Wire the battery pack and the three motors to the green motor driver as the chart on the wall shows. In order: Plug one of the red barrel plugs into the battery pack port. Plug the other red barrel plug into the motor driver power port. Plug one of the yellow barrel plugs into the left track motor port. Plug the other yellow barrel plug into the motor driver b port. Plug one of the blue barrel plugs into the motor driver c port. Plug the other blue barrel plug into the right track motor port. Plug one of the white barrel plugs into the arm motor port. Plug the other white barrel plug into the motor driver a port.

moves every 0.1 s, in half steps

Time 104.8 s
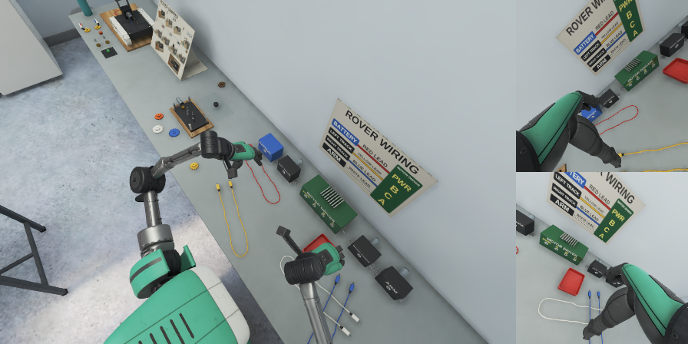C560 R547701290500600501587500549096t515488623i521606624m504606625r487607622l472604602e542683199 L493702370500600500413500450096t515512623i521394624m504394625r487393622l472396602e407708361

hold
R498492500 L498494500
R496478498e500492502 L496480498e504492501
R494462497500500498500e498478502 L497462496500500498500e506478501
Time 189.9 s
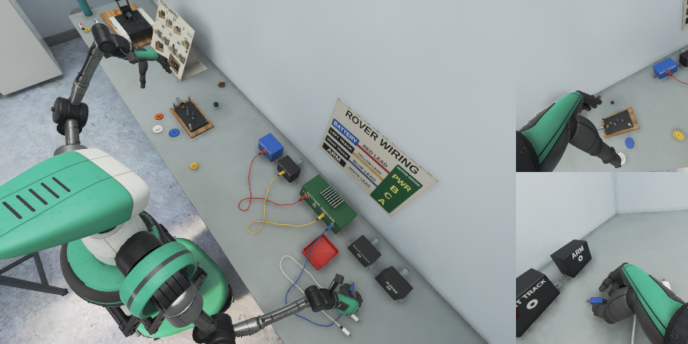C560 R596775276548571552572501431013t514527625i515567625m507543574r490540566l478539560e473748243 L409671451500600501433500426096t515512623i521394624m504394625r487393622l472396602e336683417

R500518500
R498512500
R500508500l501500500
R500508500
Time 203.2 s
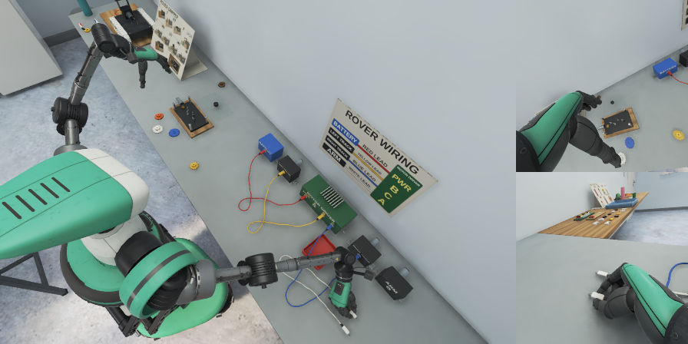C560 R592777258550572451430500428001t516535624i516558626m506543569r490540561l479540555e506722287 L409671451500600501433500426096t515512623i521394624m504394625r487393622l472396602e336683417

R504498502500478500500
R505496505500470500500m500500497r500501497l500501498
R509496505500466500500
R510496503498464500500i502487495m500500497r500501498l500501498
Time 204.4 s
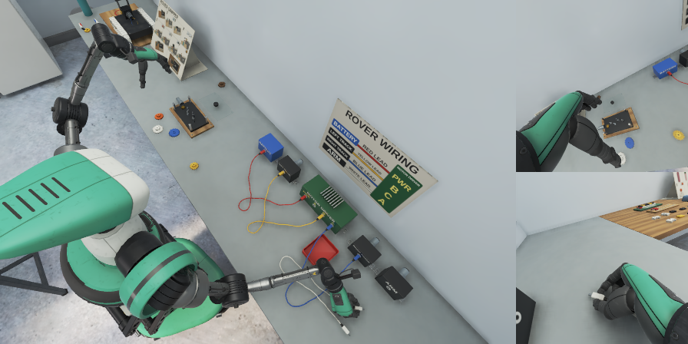C560 R598777262569572493490501401002t516535624i516559626m507545565r490542558l479541553e483749275 L409671451500600501433500426096t515512623i521394624m504394625r487393622l472396602e336683417

hold
R502502500500496500500
hold
Ri501493498
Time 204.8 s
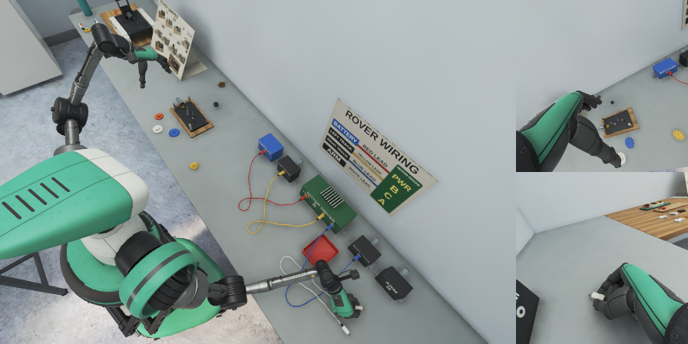C560 R598777262570571497494501400002t516535624i516558626m507545566r490542558l479541553e482750274 L409671451500600501433500426096t515512623i521394624m504394625r487393622l472396602e336683417

Rt500508498i501491497
Rt500504499i500496499
Rt501500500i501500500
Rt500499500i500501500
Rt500498500i500502500
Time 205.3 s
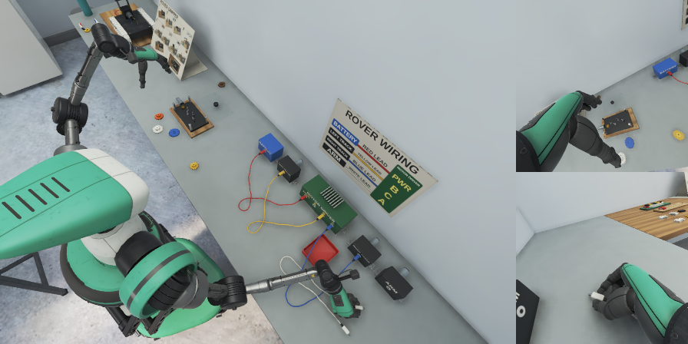C560 R598777262570571497494501400003t517533625i516559626m507545566r490542558l479541553e482750274 L409671451500600501433500426096t515512623i521394624m504394625r487393622l472396602e336683417

R500500500t499498500i499503500
Rt499497500i499504500
Rt499493500i499509500m500500502r500500502l500500502
Rt499492500i499509500m500501503l500499504
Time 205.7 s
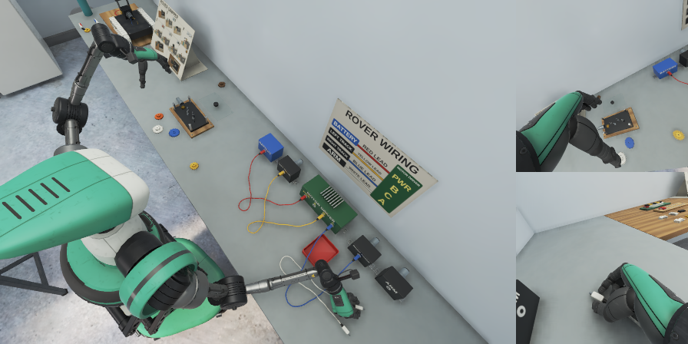C560 R598777262570571497494501400008t516530624i516563625m507545567r490542559l479541554e482750274 L409671451500600501433500426096t515512623i521394624m504394625r487393622l472396602e336683417

Rt499493500i499508500m500499506l500499504
Rt498495500r500500502l500499504
R500502500500504500500m500499504
R500502500500508500500t499503500i500500499r500498505
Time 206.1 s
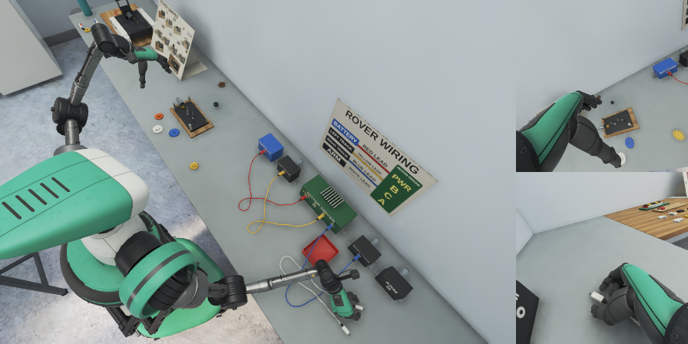C560 R598777262570571495493501400018t515523624i515570625m507544573r490542562l478539559e482750274 L409671451500600501433500426096t515512623i521394624m504394625r487393622l472396602e336683417

R500502502500516500500t500509499i501494499r500499503
R499502504500526500500t500513497i501489498m500500497r500500499l501501497
R499500506500532500500t500513497i501489498r500500497
R501498506500536500500i501493498m500500497r500500497
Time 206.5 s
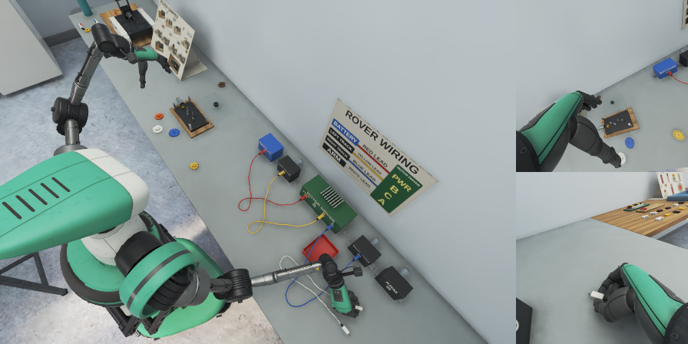C560 R598777263568571483475501403001t516535622i516560623m507544571r490541562l479540556e487746279 L409671451500600501433500426096t515512623i521394624m504394625r487393622l472396602e336683417

R499496506500536500500t499491502i499507502m499500502r500500502l500500502
R499496504500532500500t499488502i499508502m499499503r500500502l500500502
R500498502500522502500i499507502
R500500500500512502500t499496501i499502501m500500502r500500502l500500501
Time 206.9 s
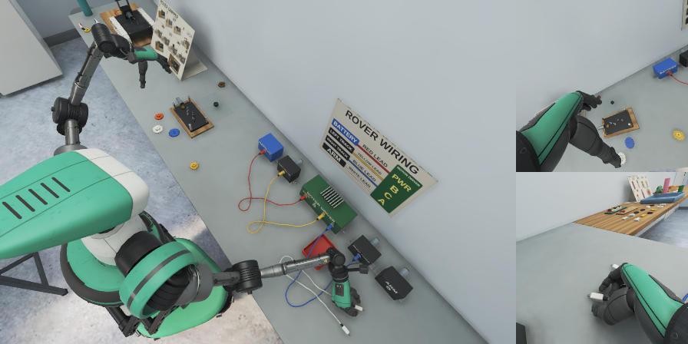C560 R597777263563572470457500410015t515525624i515568626m506543573r490541564l479540558e494738285 L409671451500600501433500426096t515512623i521394624m504394625r487393622l472396602e336683417

R500500500t500501500i500499500
R500500500500500500500l500499501
hold
hold
R500500500500514500500t499501500
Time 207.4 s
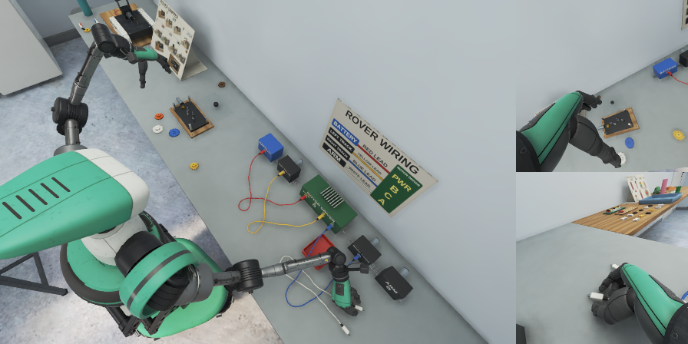C560 R597777263563572470456500410014t516526624i515567625m506543574r490541566l478539559e495737285 L409671451500600501433500426096t515512623i521394624m504394625r487393622l472396602e336683417

R502502498500526500500
R504502499500528500500t499501500
R502502496500524500500t499501500
R499502496500516500500
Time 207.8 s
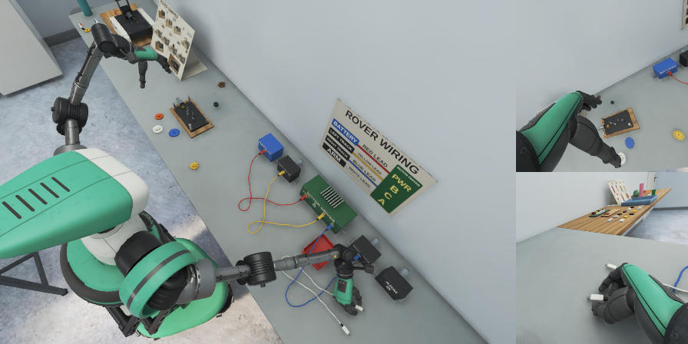C560 R597777263557571458440500420012t515527624i516567625m506543574r490541566l478539559e505723288 L409671451500600501433500426096t515512623i521394624m504394625r487393622l472396602e336683417

hold
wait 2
Ri499500500
Rt499505500i500495500
hold
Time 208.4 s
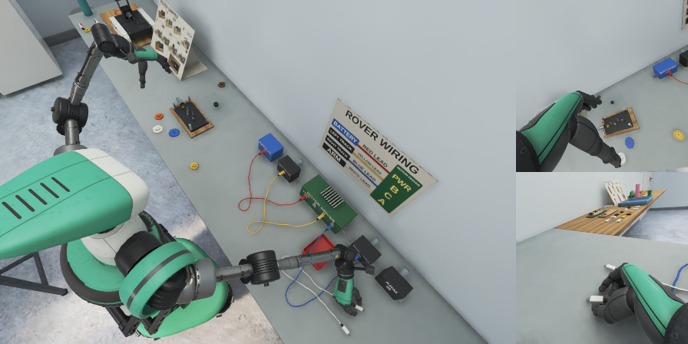C560 R597777262556571457439500421011t516528624i515566626m506543574r490541566l478539559e508718288 L409671451500600501433500426096t515512623i521394624m504394625r487393622l472396602e336683417

Rt499505500i500494500
Rt499505500i500494500
Rt499505500i500494500
Rt499505500i501494500
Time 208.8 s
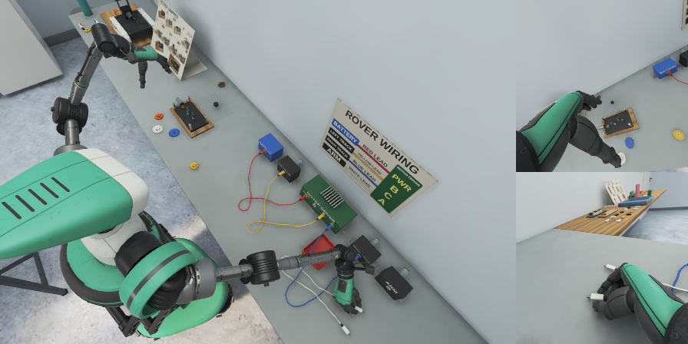C560 R597777262556571457439500421004t516533625i516560626m506543574r490541566l478539559e508718288 L409671451500600501433500426096t515512623i521394624m504394625r487393622l472396602e336683417

Rt499504499i501496499
Rt500510497i502490497m500500498r500500499l501500499
Rt500515495i502485495m500500497r500500497l501500497
Rt500516495i502484495m500500497
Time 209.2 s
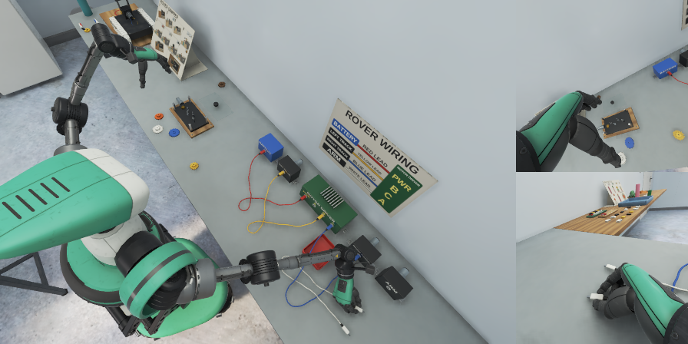C560 R597777262556571458439500421001t516534625i516557626m506543573r490541565l479539559e508718288 L409671451500600501433500426096t515512623i521394624m504394625r487393622l472396602e336683417

Rm500500497r500500497l501500497
Rm500500497r500500497
Rm500500497l500500498
Rm500500497r499500497l500500498
hold
Rm500500497r500501497l500501498
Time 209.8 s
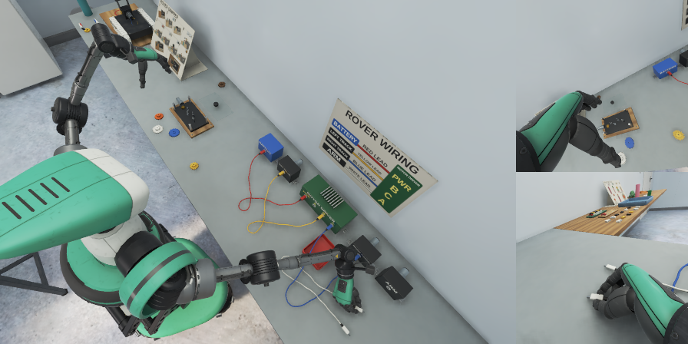C560 R597777262556571457439500421001t516534625i516557626m506544566r490540558l479540553e508718288 L409671451500600501433500426096t515512623i521394624m504394625r487393622l472396602e336683417

hold
Rm500500497r500501498
Rm500501498r499501499l500501499
hold
R502498502
R506492503m500501499r500501499l500501499
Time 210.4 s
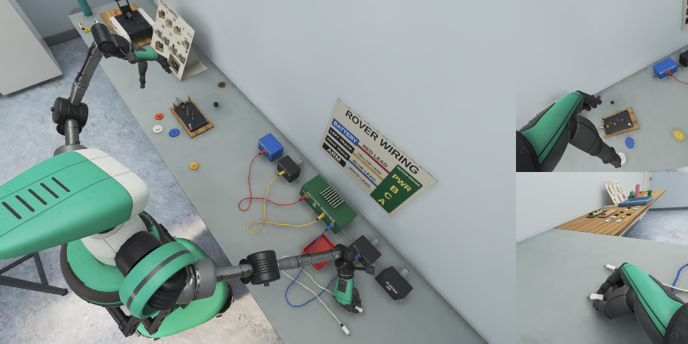C560 R597777262556571458439500420001t516534625i516557626m506545563r490542557l478541551e508718288 L409671451500600501433500426096t515512623i521394624m504394625r487393622l472396602e336683417

R510484503500494500500t500514496i502487495
R514476504500486500500t500510498i502491497
R516480504500476500500m500499501r500500501l501500501
R518482502500468500500t500509497i501492497m500499502
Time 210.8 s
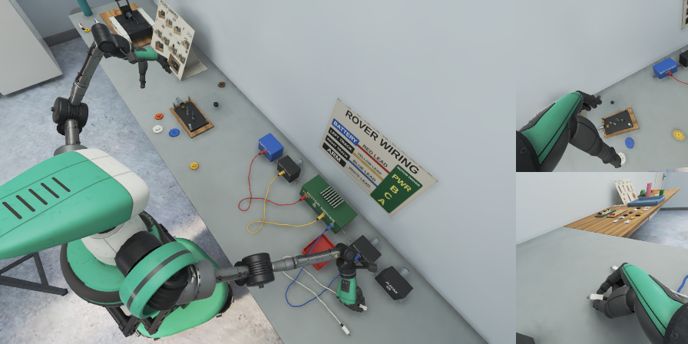C560 R601773263560571465449500414002t515534625i516557626m506545564r490542557l478542551e504726288 L409671451500600501433500426096t515512623i521394624m504394625r487393622l472396602e336683417

R518488502500462500500t500510497i501490497r500500502l501499502
R518492504500460500500t500511496i501489496r500500501l500499501
R520494503500460500500t501512496i502487496m500500499r500500499
R520496503500462498500t501514496i502486495l500501499
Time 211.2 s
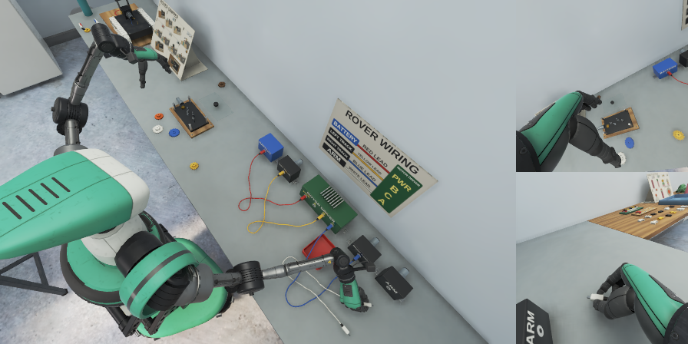C560 R604771264567572480471501404002t515534625i516557626m506545565r490542558l478541553e496737284 L409671451500600501433500426096t515512623i521394624m504394625r487393622l472396602e336683417

R520494503500462498500t501513497i502488496r500501498
R518494502500460500500t501514496i503487495m500500499
R518494500500460500500t501512496i502488496l500500499
R520494501500460500500t501514496i502487496
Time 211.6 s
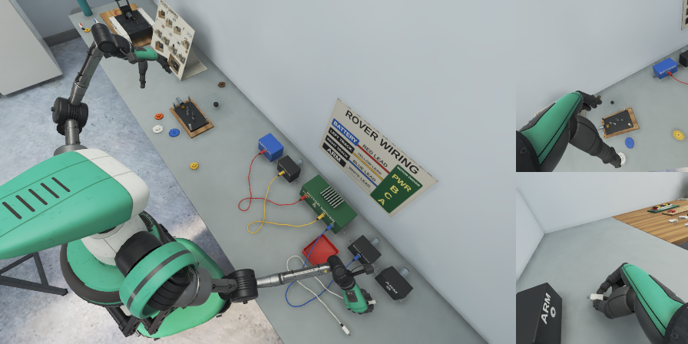C560 R608770266570572499497501400001t515534625i517557626m506545563r490543556l478542551e491742278 L409671451500600501433500426096t515512623i521394624m504394625r487393622l472396602e336683417

R522494501500460498500t500512496i501488496
R522494501500462498500t501513496i502486495
R522496503500462500500t501514495i502485494
R524494505500464500500t501515495i503485494
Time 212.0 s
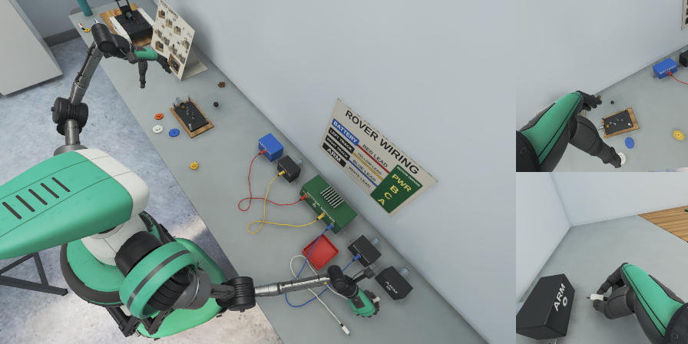C560 R613769267568571518524501403001t515534625i516556626m506545563r490543556l478542551e489744272 L409671451500600501433500426096t515512623i521394624m504394625r487393622l472396602e336683417

R523496507500470500500t501516495
R523496509500480500500
R517498508500488500500
R511498506t501512497i501489497
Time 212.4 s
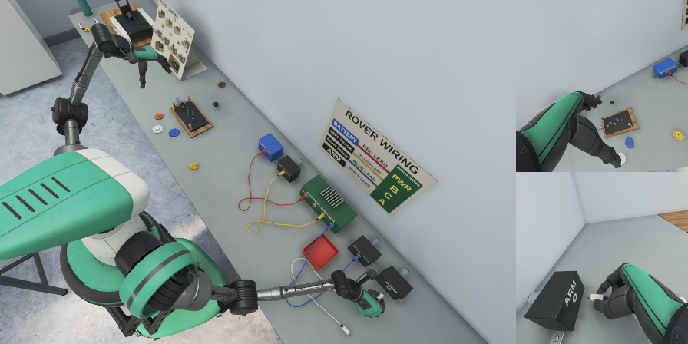C560 R618769269564571529540501408001t515534625i517556626m506545563r490543556l478542551e491742270 L409671451500600501433500426096t515512623i521394624m504394625r487393622l472396602e336683417

Rt501509498i500492498r500500501l501500501
Rm500500502r500499502
Rl501499502
R500500500i501491497m500500502r500499502
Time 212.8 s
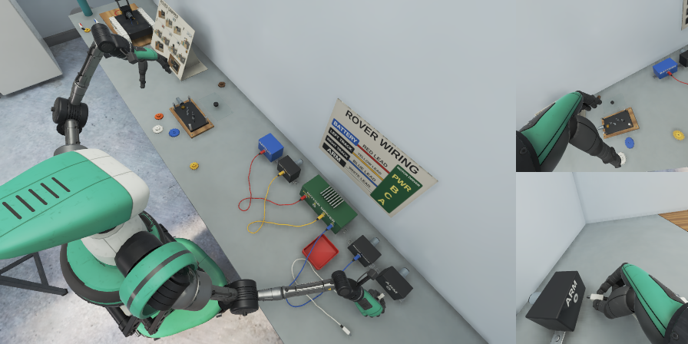C560 R618769269564571529540501408002t515534625i516557627m506545565r490542558l479541552e492742270 L409671451500600501433500426096t515512623i521394624m504394625r487393622l472396602e336683417

hold
hold
hold
R507496505500492500500
R515494512500484500500
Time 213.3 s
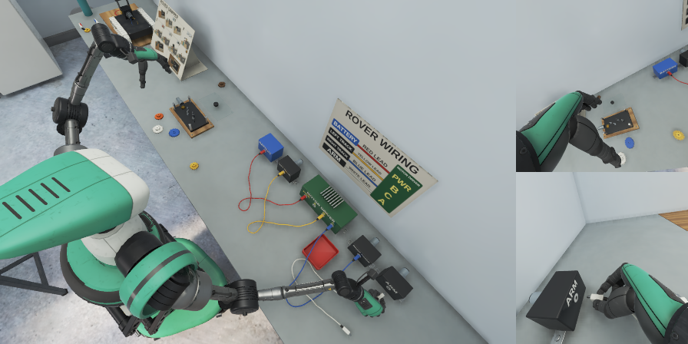C560 R618769270564571530541501409002t515534625i516557626m506545565r490542559l479541553e492742270 L409671451500600501433500426096t515512623i521394624m504394625r487393622l472396602e336683417

R521494513500486500500
R519498512
R517498512
R513500512
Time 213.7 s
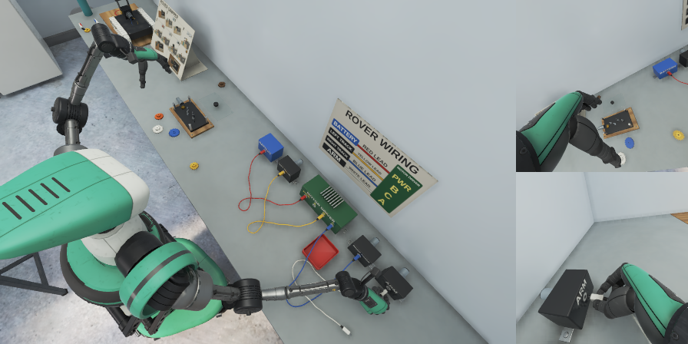C560 R622768272562571534547501412002t515534625i516557626m506545565r490542559l479541553e495739270 L409671451500600501433500426096t515512623i521394624m504394625r487393622l472396602e336683417

R509498507
R507500507
R505500507t501510497i502490497
Rt501511497i502488496r500501499
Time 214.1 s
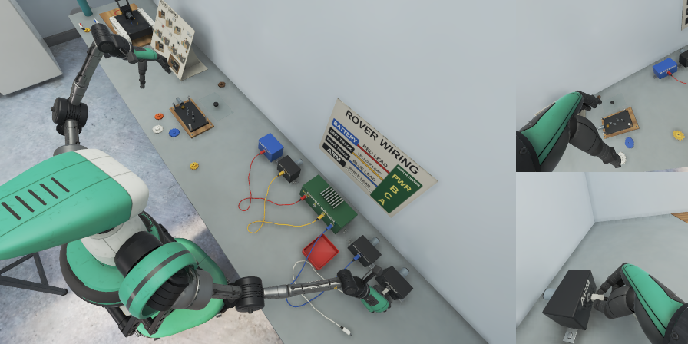C560 R623768274562571534547501412001t514534625i516557626m506545565r490542559l479541553e497737271 L409671451500600501433500426096t515512623i521394624m504394625r487393622l472396602e336683417

Rt502512496i502487495m500500499l500500499
Rt502513496i502486495m500500498r500501498l500501499
Rt503514496i503485495l500501498
Rt503515495
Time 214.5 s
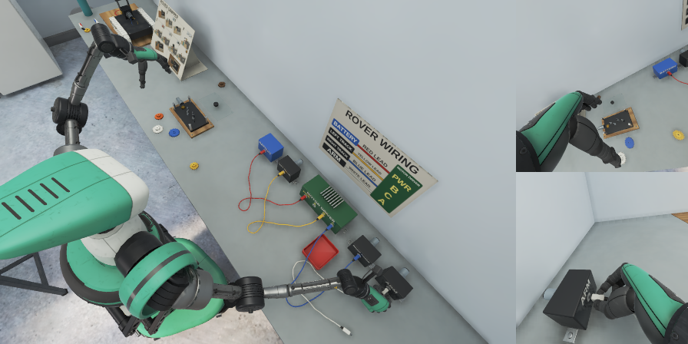C560 R623768274562571534547501412001t514534625i516557626m506545564r490543557l478542552e497737271 L409671451500600501433500426096t515512623i521394624m504394625r487393622l472396602e336683417

Ri503484494m500500499r499500499
hold
hold
Rt503518494i502481492
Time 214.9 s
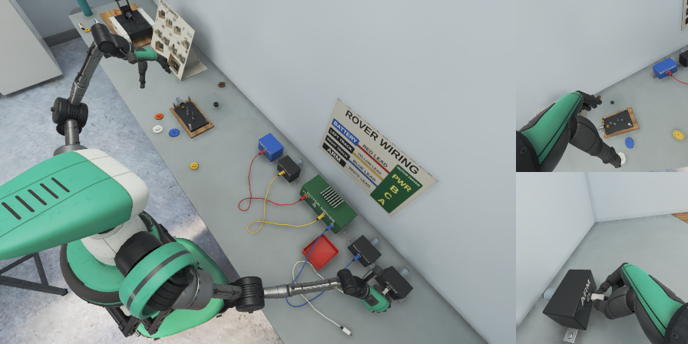C560 R623768274562571533547501412001t514535625i517557626m506545563r490543556l478542551e497737271 L409671451500600501433500426096t515512623i521394624m504394625r487393622l472396602e336683417

R503500506t505529488i505470485m500500501r500500501l500500501
R503502510500504500500t506537482i508463479
R502502516500506500500r500501500
R503502521500506500500i508463478m500500499l501500499
